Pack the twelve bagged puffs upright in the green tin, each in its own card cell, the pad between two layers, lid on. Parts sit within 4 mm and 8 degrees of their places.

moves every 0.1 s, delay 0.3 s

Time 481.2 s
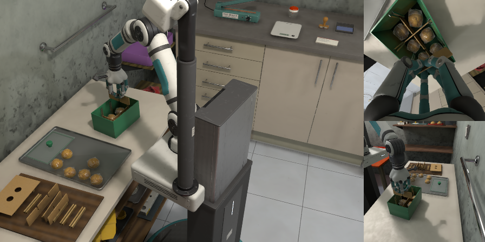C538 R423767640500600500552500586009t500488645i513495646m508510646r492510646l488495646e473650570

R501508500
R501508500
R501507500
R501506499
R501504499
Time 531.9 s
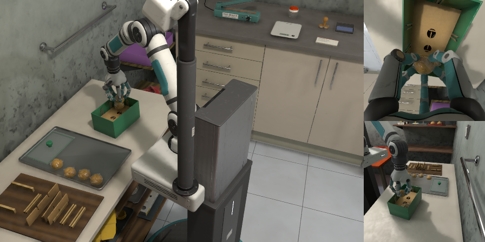C538 R423771639506600504471498596042t500470646i527491646m517523646r483523647l473492646e471651570

R501525500
R501518499
R501511499
R501505499
hold
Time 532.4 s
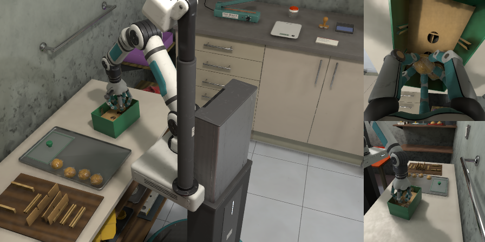C538 R424784639506600503471499596042t500470646i527491646m517523646r483523647l473492646e468656574

hold
Rt500502499i498501499m498499499r502498499l501500499
Rt500501500i499500500m499500500r501499500l501500500
Rt500499500i501500500m501500500r500501500l499500500
Rm501500500
Rt500499500i501500500m501501500r499501500l499500500
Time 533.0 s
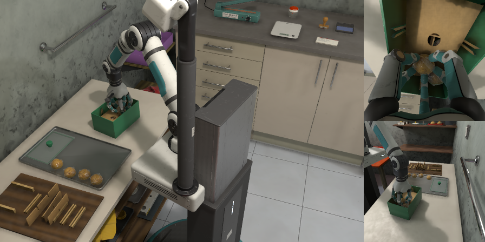C538 R424787639506600504471498596043t500470646i527491646m517523646r483523647l473491646e467658575

Rt500499500i501500500r499501500l498499500
R500499500499500500500t500497500i503499500m502503500r498503500l496499500
Rt500498500r497503500l496498500
Ri503499500
Rm500502500l498499500
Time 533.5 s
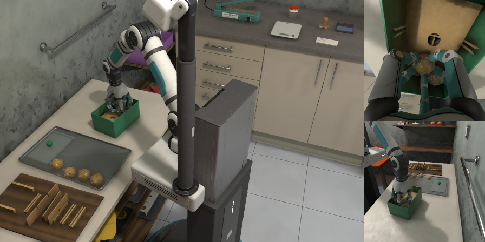C538 R424787639506600503471499596047t500468647i529490647m519525647r482525647l471491646e467658576

Rm500501500
R501496499
R501493499
R501492500
R501492500
hold
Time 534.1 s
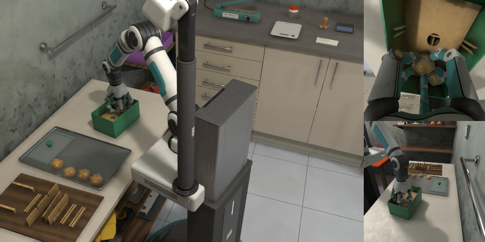C538 R424786639506600503471499596052t500467647i532489647m520527647r480527647l468489646e467657575

hold
hold
Rt500504500i496501500m498497500r503497500l503501500
Rt500507500i493502500m496494500r505494500l506502500
Rt500510500i490503500m494492500r506492500l509503500
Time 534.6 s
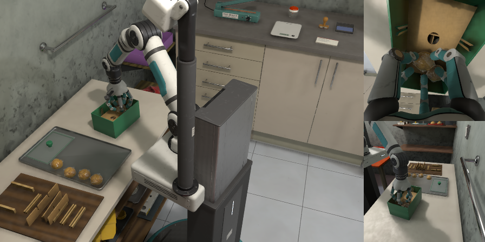C538 R424784639506600503471499596052t500467647i532489647m520527647r480527647l468489646e468656575

Rt500505500i495502500r504495500l510504500
Rt500505500i494502500m497496500r504495500l505502500
Rt500502500i498501500r501498500
Rt500504499i494502498m497496498r504495498l504501498
Rt500501500i498501500m499499500r501498500l502500500
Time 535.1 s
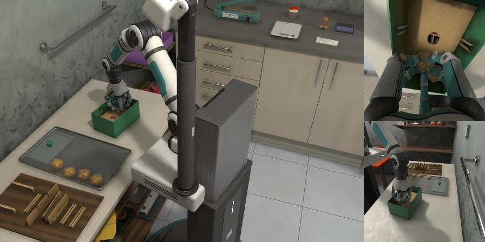C538 R424784639506600503471499596033t500476647i524492647m514520647r485520647l477493647e468657575

Rt500502499i497501499m498498499r502497499l503501499
Rt500502499i496501498m498497499r502497498l503501499
Rt500503499r503496498l504501498
Rl503501499
R501499500501500499500
R502500500502500498500t500498501i502500502m501502501r498503502l497499502
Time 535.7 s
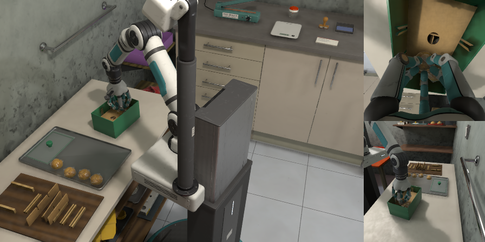C538 R424784639506600503471499596023t500480646i519494646m511516646r489515646l481494646e468656575

R504500500503500495500
R506501501504501491500i504499503r498503501
R508502502506501488500m501501501
R509501503507501486500
R510501503508501485500i501500500
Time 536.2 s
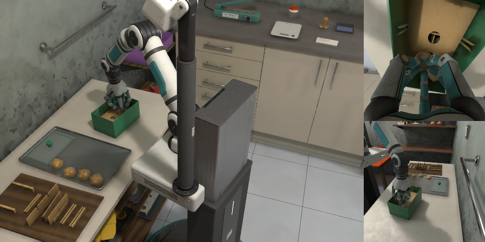C538 R425784640511599506471498596024t500480646i519494647m511516646r488516647l481494646e466657574

R510502503507501485500
R509501502506500488500
R506501501504500492500
R504500501503500495500i499500500
hold
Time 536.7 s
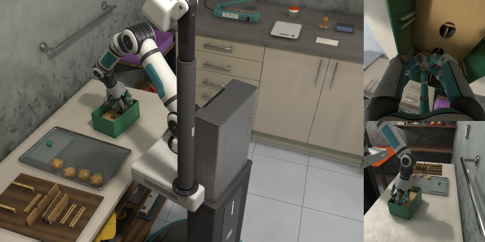C538 R429784641534593516472494596025t500480646i521493647m512517646r488516646l480493647e461660574

hold
Rt500499501i498500499
hold
R501498500499500502500t500495501i502499499m502503500r498503500l497499500
R501494500498500504500t500493500i507498500m504506500r496506500l494498500
R502488500497500507500t500491499i510497500m506508500r494508500l491497500
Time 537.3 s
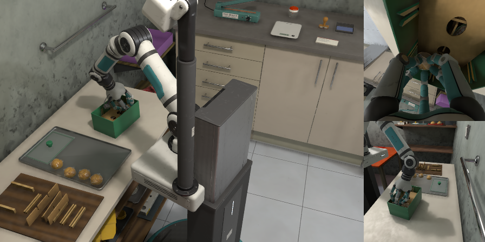C538 R431785642542589520471492595025t500479647i520493647m512517647r488516646l480493647e458662574

R502482500495500511500t500490499i511496500m507509500r493510500l489497500
R502479500493500512500t500491500i510497500m506509500r494509500l490497500
R502479500494500512500m504506500
R501483499496500509500
R500487498497500505500
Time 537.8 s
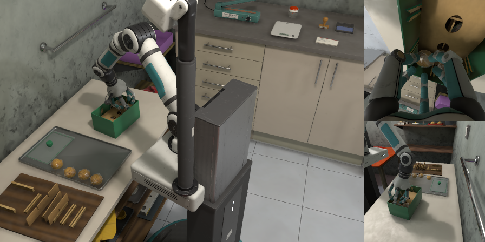C538 R431779642530594514472494596048t500467646i530490646m519525646r481526646l470490647e465656572

R494490492498499502500
R485492481498498502500
R477494469498497502500
R471497461498496503500
R469499458498496503500
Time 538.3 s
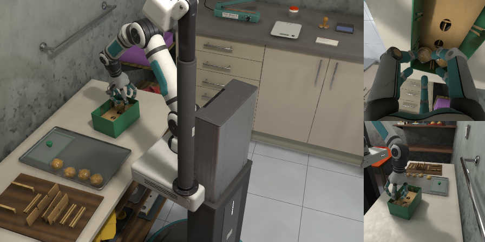C538 R429772639519598509472497596058t500463647i535489646m521530647r479530646l465489647e469651568

R468499457498496504500
R468500457497496504500
R468500457497496504500
R468499458498496503500
R468499458498496503500
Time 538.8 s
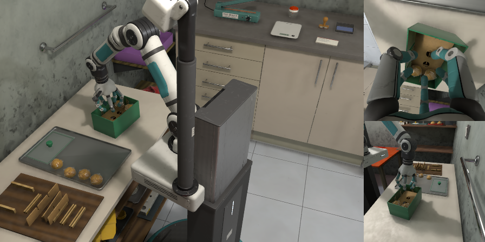C538 R412771618513599506465498594058t500463647i535489646m522530647r479530646l465489647e465648559

R468499457497496504500
R468500458497496504500
R468502458498496504500
R469505458498496504500
R469510459498496503500
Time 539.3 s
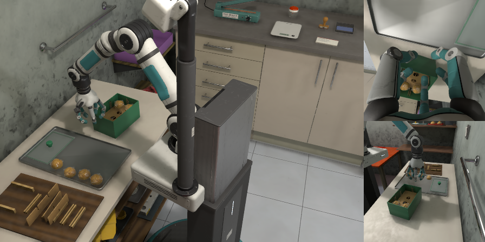C538 R393771595507600503458500591058t500463647i535489646m522530647r479530646l465489647e459648551

R470514460498496502500
R470519461499496502500
R472523462499496502500
R474526465499496502500
R476527468499496502500
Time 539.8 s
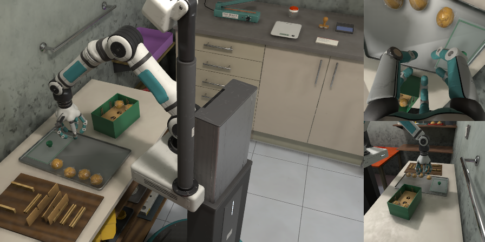C538 R375777573502600501451500587058t500463647i535489646m522530647r479530646l465489647e449653544

R481523475499496501500
R488516483
R494508491
hold
R501499500
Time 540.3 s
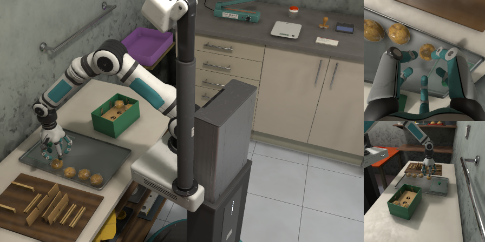C538 R362790557500600500445500584058t500463647i535489646m522530647r479530646l465489647e438663539

hold
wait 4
R502499501
hold
hold
hold
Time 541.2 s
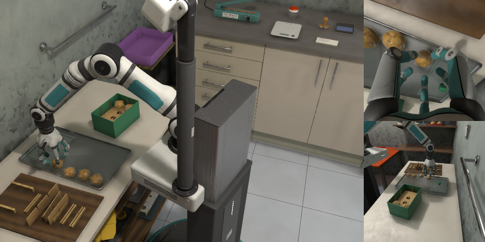C538 R361792555500600500445500584058t500463647i535489646m522530647r479530646l465489647e438664539

R501502500t500503500i497501500m498498500r501498500l503501500
R502507500501499500500t500503499i497501499m498497499r502497499l504501499
R502512500t500504499i495501499m497496499r502496499l505502499
R502515500t500501500i499500500m500499500r500499500l501500500
R501513500t500502500i498501500m499498500r501499500l502501500
R501509501t500499501i501500501m501501501r500500501l499499501
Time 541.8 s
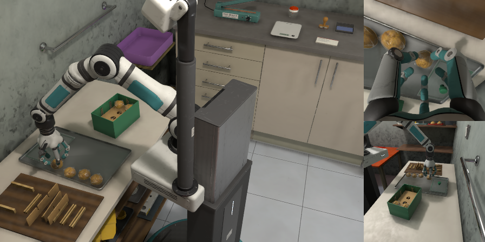C538 R361795555500600501445500583052t500466646i532490646m520527646r480528646l468490646e436665539

Rr500500501
R502501500t500499500
R501499500l499500500
hold
Rt500502500i498500500m499498500r501499500l502501500
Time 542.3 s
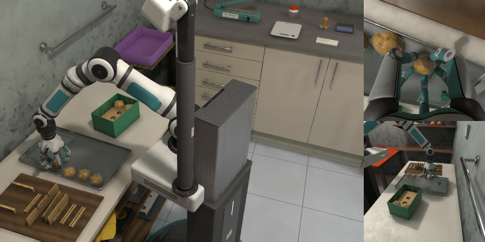C538 R361800556500600501444500583052t500466647i532490647m520527647r480527647l469489647e435668540

Rt500505500i495501500m497496500r503496500l505502500
Rm497496500r503496500l505502500
Rt500505500i495502500m497496500r503496500l505502500
Rt500500499i498501500m500499500r503496500l501500500
Rt500502499i497501499m497496498r502497499l504501498
Rt500503499i496502498m497495498r502497498l505502498
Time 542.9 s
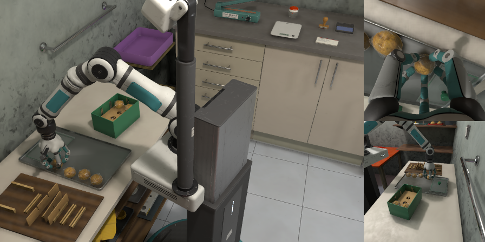C538 R361800555500600501444499583044t500470647i528491647m518525647r483524647l472491647e435668539

Rm497496498
hold
Rt500503499l504501498
Ri497501498
R501498500
R501492500
R502485501
R506474505
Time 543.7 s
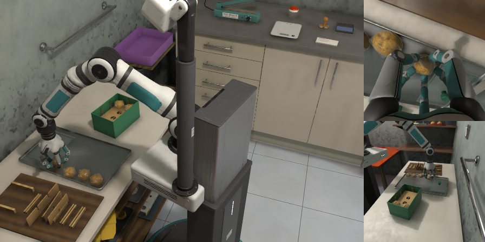C538 R361800555500600501444500583043t500471647i527491646m518524647r483523647l473491647e435668539

R510465512499499500500
R516462521499497500500
R523466529499495500500
R526469534499495500500
R527471536499495499500i498500500r502497499
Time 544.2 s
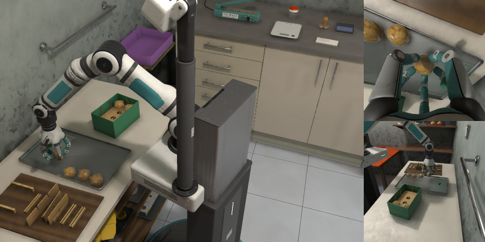C538 R365786560500600500443500582043t500471647i527491646m518524647r483523646l473491646e442659541

R528474537499495499500
R529477538499495500500
R531481539499495500500
R531485540498496499500
R531488541498496499500
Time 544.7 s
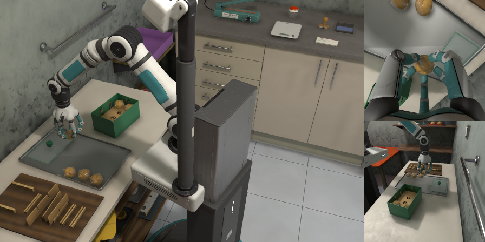C538 R378772577500600498436502577043t500471647i527491646m518524647r483523646l473491646e453651546

R531491541498495499500
R532495541498495499500
R532497542497495500500
R532499542497495500500
R532499542498496500500
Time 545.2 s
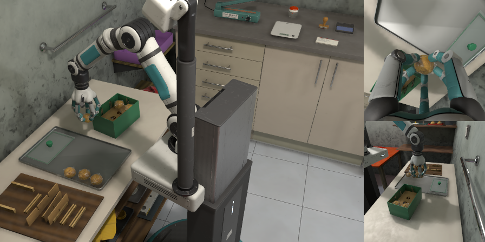C538 R395766598501600494429505571042t500471647i527491646m518524647r483523646l473491646e463647553

R530501539498496499500
R527503535498496499500
R518507523498497500500
R510509512499498500500
R504506504
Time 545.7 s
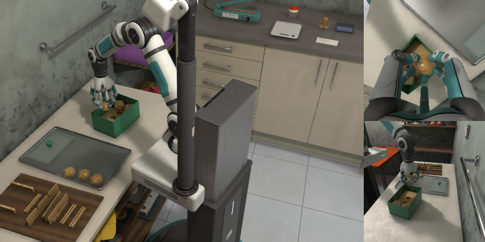C538 R412767622502599488423509563042t500471647i527491646m518524647r483523646l473491646e469649565

hold
hold
hold
hold
hold
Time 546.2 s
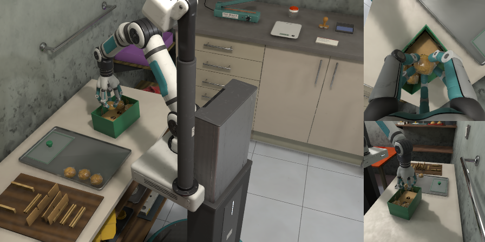C538 R415769625502599487422510562042t500471647i527491646m518524647r483523646l473491646e469651568

hold
R500499499
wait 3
R501504499
R502511499
R502520499
R502527500
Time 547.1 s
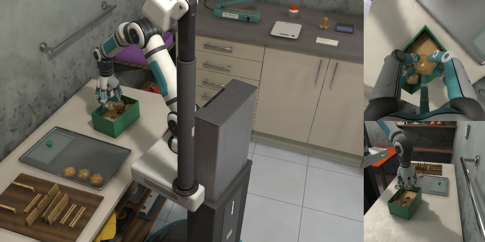C538 R415770625502599488422510562042t500471647i527491646m518524647r483523646l473491646e468651568

R501529499
R501526500500499501500t500504498m496497498r502498499l503501499
R501518500
R501511500500500500500
R501504500
